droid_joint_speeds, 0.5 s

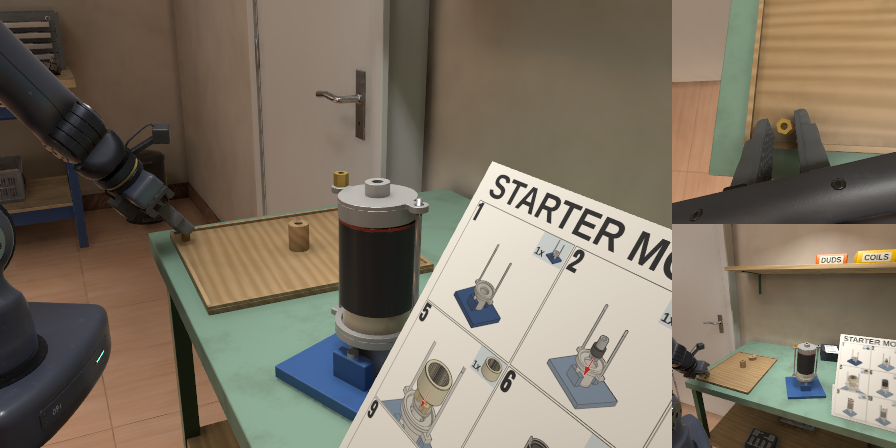R joints -64 4 136 -82 13 -84, 245 271 37, 46 45 -77, 70 -71 0, 21. Torso joints 423. Camera 577 -656 394, -9 93 -35, 100 9 -1

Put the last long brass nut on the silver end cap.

[0.01, 0.10, -0.01, -0.39, -0.01, 0.39, 0.81, 0.000]
